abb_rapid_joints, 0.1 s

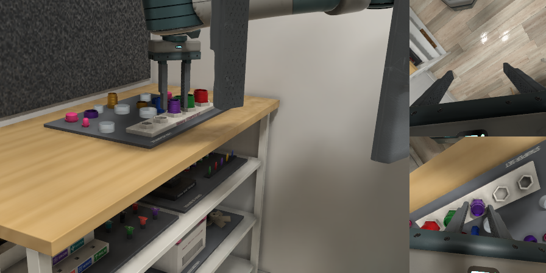R joints 81 17 96 113 99 91 149, 273 -673 53, 0 1 -100, 98 -18 0, 47. L joints 103 19 -89 69 -81 99 -130, 716 115 266, 0 0 -100, 0 100 0, 128. Torso joints 645. Base. Camera 951 310 341, -60 -74 -30, -79 62 3
T_ROB_R: MoveAbsJ [81.5,17.4,95.9,113.3,98.9,90.6,149.5], vmax, fine, tool0;
T_ROB_R: g_MoveTo 47.4;
T_ROB_L: MoveAbsJ [102.6,19.4,-89.3,69.1,-80.7,98.7,-129.5], vmax, fine, tool0;
T_ROB_L: g_MoveTo 128.0;
Set_torso [645.3];
Set_base [0.0,0.0,0.0];

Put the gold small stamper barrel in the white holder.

T_ROB_R: MoveAbsJ [82.7,17.5,94.2,113.6,97.3,91.4,149.2], vmax, fine, tool0;
